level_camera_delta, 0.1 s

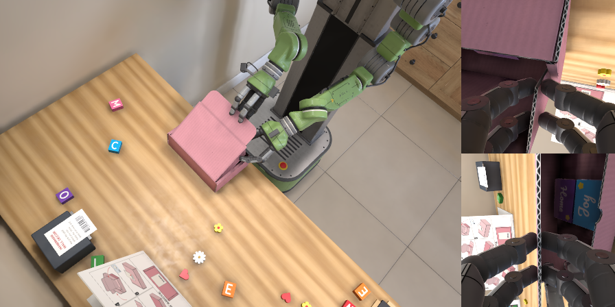R 145 959 612, -54 58 -61, 41 81 41, 0, tips 18 -5 146, 18 7 146, -18 7 146, -18 -6 146. L 171 1036 516, -78 48 -41, 55 19 -82, 1, tips 18 9 146, 18 -8 147, -18 -10 147, -18 8 146. Base. Camera 1140, 11 89 45, 99 -13 0

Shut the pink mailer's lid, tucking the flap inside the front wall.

R500500500500500500500t500523486i500467478m500469479r500534477 L500500500500500500507t500505500i500495499m500496499r500506500 B500500500
